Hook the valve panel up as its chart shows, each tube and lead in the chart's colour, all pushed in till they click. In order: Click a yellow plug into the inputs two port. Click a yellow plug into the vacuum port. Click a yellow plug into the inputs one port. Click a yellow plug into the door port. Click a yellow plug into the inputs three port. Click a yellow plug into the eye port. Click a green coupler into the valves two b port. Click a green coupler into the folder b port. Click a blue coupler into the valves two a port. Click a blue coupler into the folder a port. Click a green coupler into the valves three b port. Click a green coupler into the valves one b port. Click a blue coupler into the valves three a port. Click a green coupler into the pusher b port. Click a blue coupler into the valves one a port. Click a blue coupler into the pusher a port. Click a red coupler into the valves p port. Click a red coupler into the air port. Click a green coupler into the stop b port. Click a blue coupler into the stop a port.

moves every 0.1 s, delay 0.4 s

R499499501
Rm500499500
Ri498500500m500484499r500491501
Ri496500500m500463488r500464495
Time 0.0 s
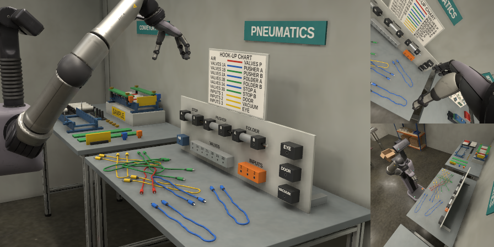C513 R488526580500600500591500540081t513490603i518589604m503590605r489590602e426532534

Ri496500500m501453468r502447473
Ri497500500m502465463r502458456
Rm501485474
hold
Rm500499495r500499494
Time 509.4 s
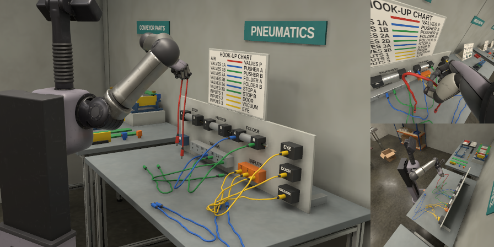C513 R500555665524587544587500451000t515531590i516544592m506538552r491536547e484524584

hold
hold
hold
hold
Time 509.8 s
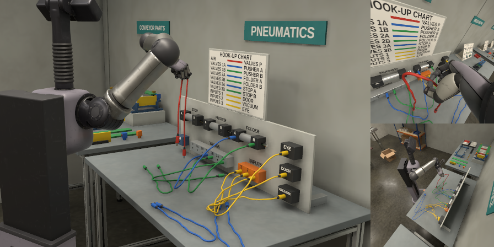C513 R500555665524587544587500451000t515531590i516544592m506538552r491536547e484524584

hold
hold
hold
hold
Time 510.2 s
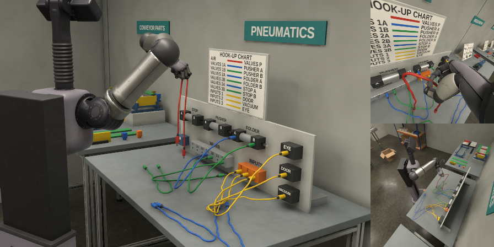C513 R500555665524587544587500451000t515531590i516544592m506538552r491536547e484524584

hold
hold
hold
hold
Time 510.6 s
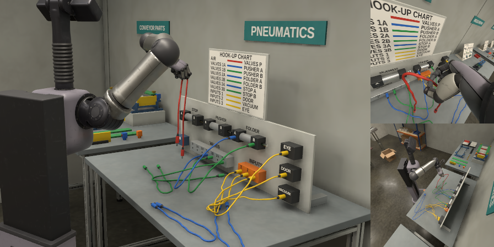C513 R500555665524587544587500451000t515531590i516544592m506538552r491536547e484524584

hold
hold
hold
hold
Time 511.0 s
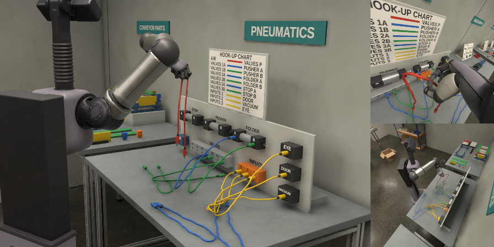C513 R500555665524587544587500451000t515531590i516544592m506538552r491536547e484524584

hold
hold
hold
hold
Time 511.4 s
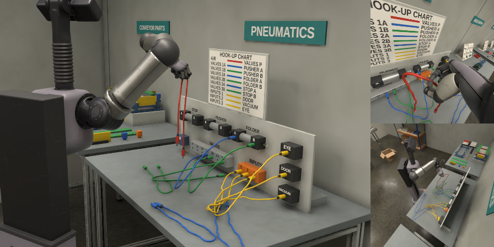C513 R500555665524587544587500451000t515531590i516544592m506538552r491536547e484524584

hold
hold
hold
hold
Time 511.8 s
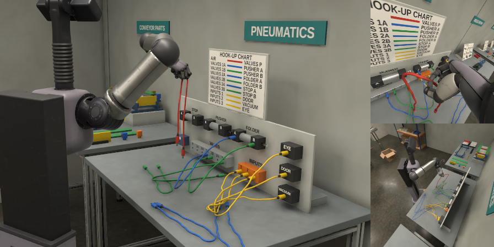C513 R500555665524587544587500451000t515531590i516544592m506538552r491536547e484524584

hold
hold
hold
hold
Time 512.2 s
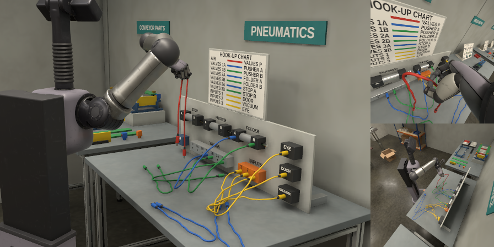C513 R500555665524587544587500451000t515531590i516544592m506538552r491536547e484524584

hold
hold
hold
hold
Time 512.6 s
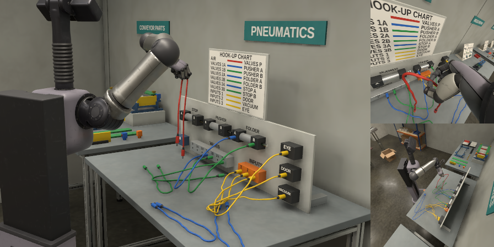C513 R500555665524587544587500451000t515531590i516544592m506538552r491536547e484524584

hold
hold
hold
hold
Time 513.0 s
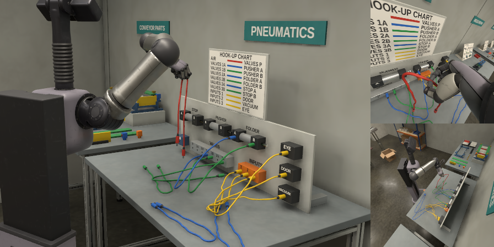C513 R500555665524587544587500451000t515531590i516544592m506538552r491536547e484524584

hold
hold
hold
hold
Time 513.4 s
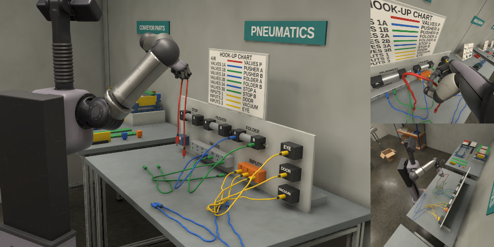C513 R500555665524587544587500451000t515531590i516544592m506538552r491536547e484524584

hold
hold
hold
hold
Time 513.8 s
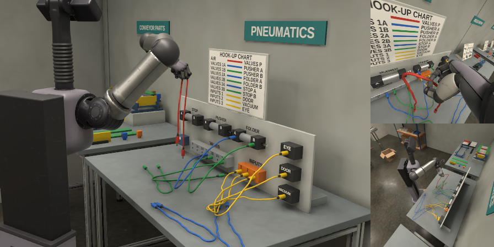C513 R500555665524587544587500451000t515531590i516544592m506538552r491536547e484524584

hold
hold
hold
hold
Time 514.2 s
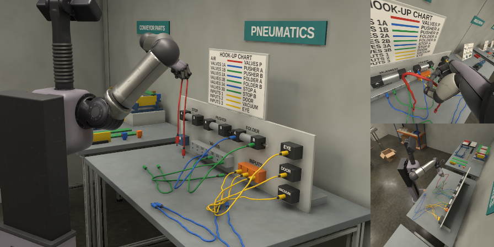C513 R500555665524587544587500451000t515531590i516544592m506538552r491536547e484524584

hold
hold
hold
hold
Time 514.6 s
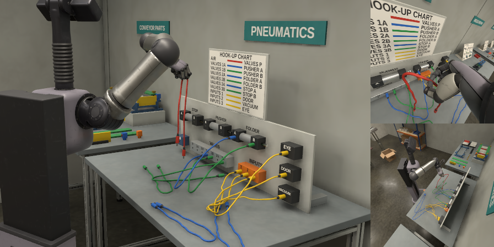C513 R500555665524587544587500451000t515531590i516544592m506538552r491536547e484524584

hold
hold
hold
hold
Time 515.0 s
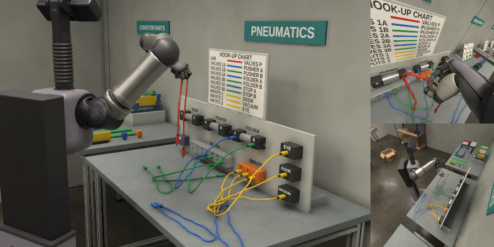C513 R500555665524587544587500451000t515531590i516544592m506538552r491536547e484524584

hold
hold
hold
hold
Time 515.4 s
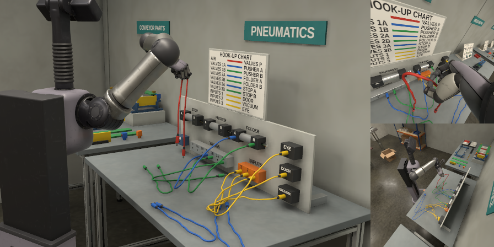C513 R500555665524587544587500451000t515531590i516544592m506538552r491536547e484524584

hold
hold
hold
hold
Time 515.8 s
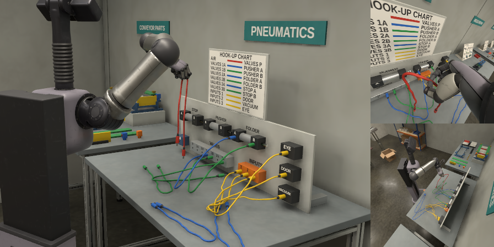C513 R500555665524587544587500451000t515531590i516544592m506538552r491536547e484524584

hold
hold
hold
hold
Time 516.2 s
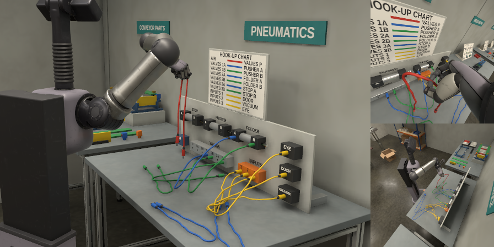C513 R500555665524587544587500451000t515531590i516544592m506538552r491536547e484524584

R496500505500497499500
R494501512499494498500
R490503523499489496500
R486504532499484494500
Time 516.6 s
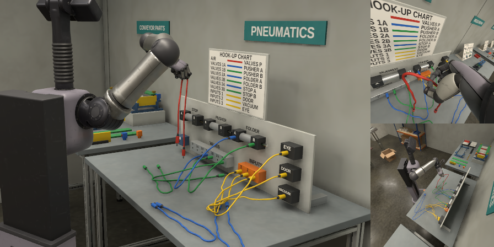C513 R500555665524587544587500451000t515531590i516544592m506538552r491536547e484524584

R483506540499480493500
R482506543500478492500
R482506544501477492500
R482506544501477492500
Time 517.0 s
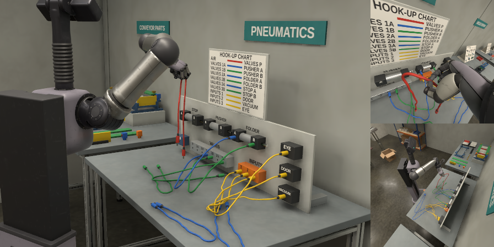C513 R498556669523586545591497458000t515531590i516544592m506538552r491536547e483523587

R482506544501477492500
R482507544501477492500
R483507544500477492500
R485508544499477492500
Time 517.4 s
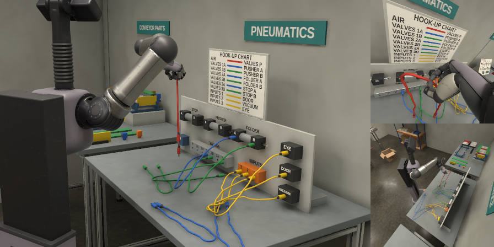C513 R492558684519584550598489482000t515531590i516544592m506538552r491536547e482522595

R486508544498478491500
R487508543498479491500
R487508543498479491500
R487508543498479490500
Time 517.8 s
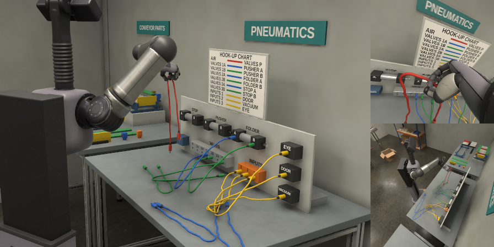C513 R486561701512583554597478512000t515531590i516544592m506538552r491536547e482523603

R488508542499480490500
R488508542500480490500
R488508542501480490500
R487508542501480490500
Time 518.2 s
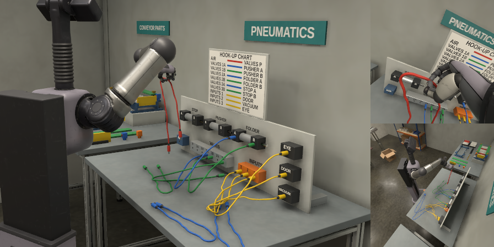C513 R482564716507584554588469536000t515531590i516544592m506538552r491536547e481525612

R487508542502480490500
R487508542503480491500
R488508542503480491500
R488509542504480491500
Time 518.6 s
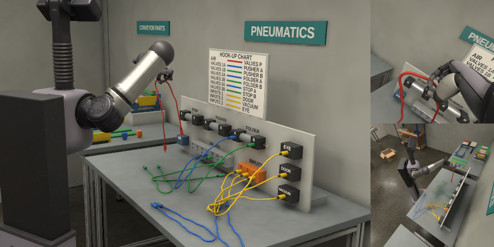C513 R478567728504583555575461553000t515531590i516544592m506538552r491536547e479529621

R488510540504481492500
R488511537503482493500
R488515530500483495500
R487519521497484497500e489516520
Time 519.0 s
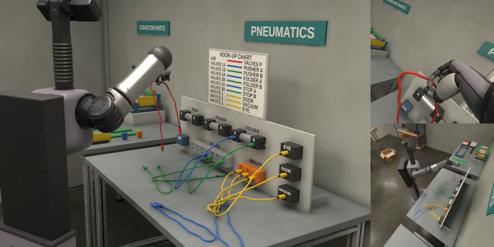C513 R474570745499582558554452569000t515531590i516544592m506538552r491536547e477534630

R485523513493486500500e491514516
R485525507491488501500
R484526504489488501500
R483529502488488501500
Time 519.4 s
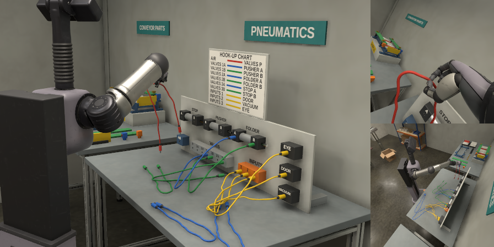C513 R470575755494581558537448577000t515531590i516544592m506538552r491536547e473540639

R480531499489488501500
R476533496490489500500
R471534493491491499500
R467535491492492499500
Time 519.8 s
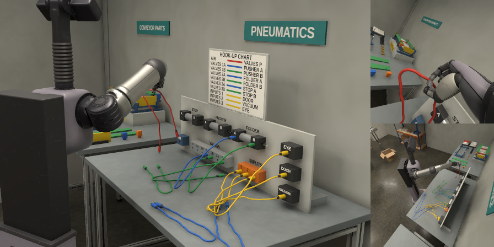C513 R465584758485587547525457587000t515531590i516544592m506538552r491536547e473549643

R465536490492493499500
R465537490492493499500
R465537490492493499500
R464537489493493499500
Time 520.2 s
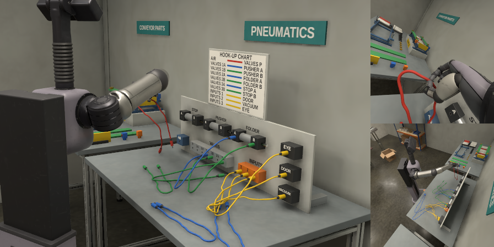C513 R457595756480592534514469594000t515531590i516544592m506538552r491536547e473555646

R464537489493493499500e487508509
R464536489493493499500
R465536490493493498500
R466536490494494498500
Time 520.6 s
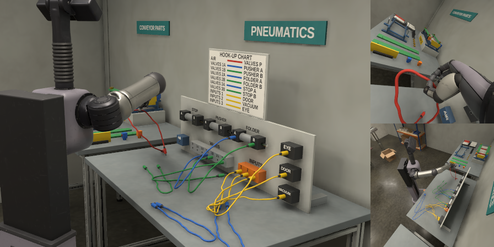C513 R445609753478595523506477597000t515531590i516544592m506538552r491536547e470559649

R469536490495495499500
R472536490496497499500
R476534491
R478534492
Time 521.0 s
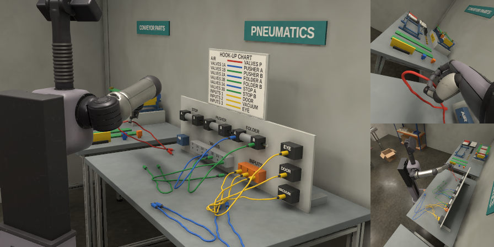C513 R433621749478597514498485599000t515531590i516544592m506538552r491536547e465563652

R479534492
R479534492
R480534492
R481532493
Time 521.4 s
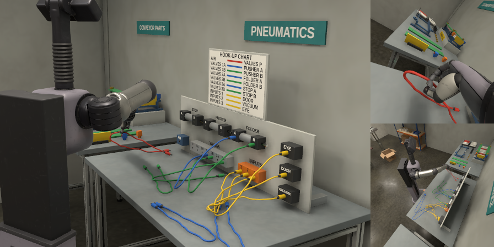C513 R424634746479597509494490599000t515531590i516544592m506538552r491536547e460566655

R484527494e487514504
R487521495e493515503
R492512496
hold
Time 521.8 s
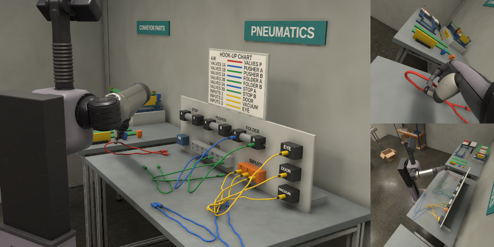C513 R417646744479597509494490599000t515531590i516544592m506538552r491536547e454570657

R498501499
hold
hold
Rt503523484i505478481
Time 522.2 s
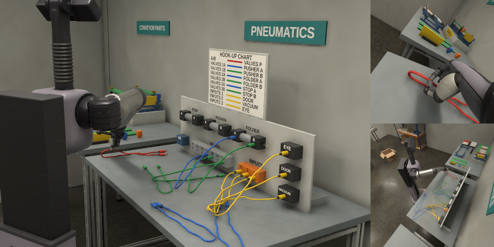C513 R413653742479597509494490599000t515531590i516544592m506538552r491536547e452574658

Rt502516497i503485495m500500502r500500502
Rt499490513i498513513m500498506r500498505
Rt499469514i497536513m499500507r500499506
Rt500464508i497539507m499500505
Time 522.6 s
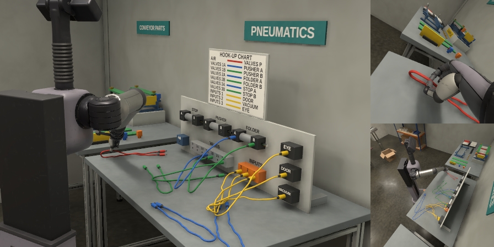C513 R413653742479597509494490599000t515531590i516544592m506538552r491536547e452574658

Rt498473502i499527500m500500505r500499504
Rt498488499i500509498r500499503
Rt499497499m500500502
hold
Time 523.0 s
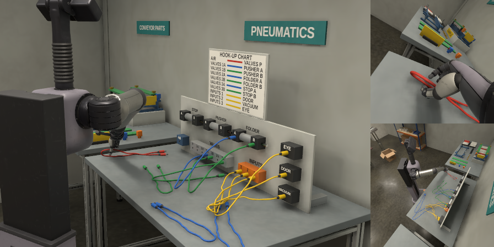C513 R413653742479597509494490599037t514506606i512575607m505537559r491535553e452574658

hold
hold
R500498499
hold
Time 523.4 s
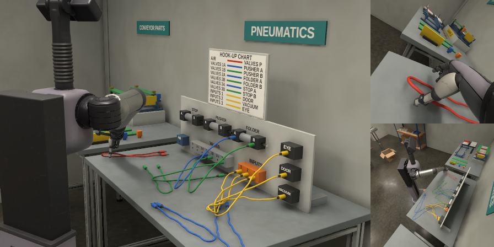C513 R413653742479597509494490599053t513495604i512583605m505537562r491534555e452574658

hold
hold
hold
R499498500
